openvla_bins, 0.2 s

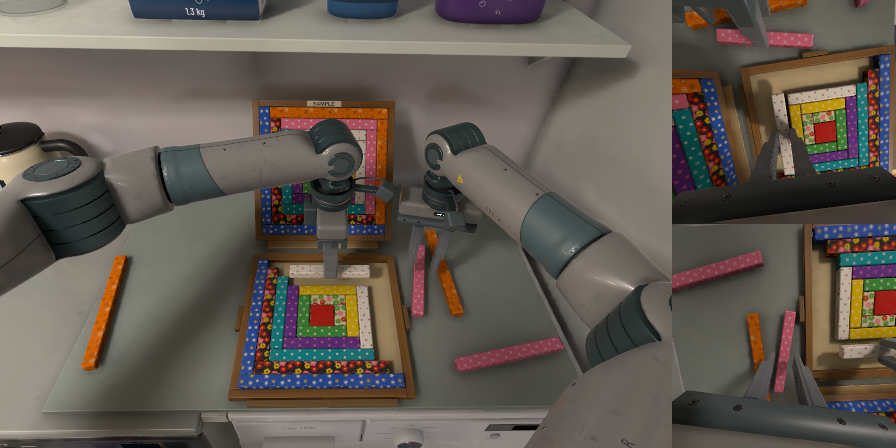R 169 77 755, -2 72 70, -98 -14 11, 33. L -10 81 741, -3 72 69, 2 69 -72, 21. Base. Camera 1492, 2 -72 -70

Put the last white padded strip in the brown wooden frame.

127 135 135 128 128 128 65 128 136 135 128 128 128 19 128 128 128
